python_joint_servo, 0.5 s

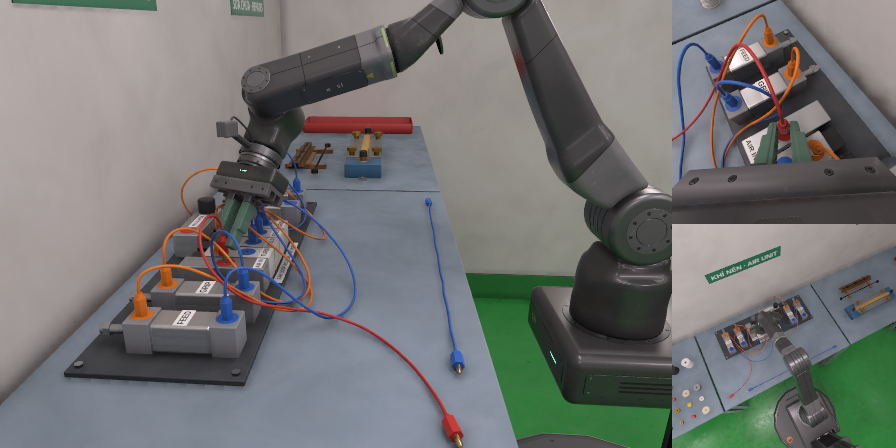R joints -2 42 64 42 60 -80, 695 102 886, 27 59 -76, 91 -42 0, 14. Torso joints 320. Base. Camera 457 857 1194, 9 -93 -34, -100 -9 -1
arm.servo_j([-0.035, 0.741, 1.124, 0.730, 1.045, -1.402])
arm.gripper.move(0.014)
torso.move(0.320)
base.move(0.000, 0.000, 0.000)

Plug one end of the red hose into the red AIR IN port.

arm.servo_j([-0.032, 0.754, 1.127, 0.741, 1.035, -1.418])
arm.gripper.move(0.000)
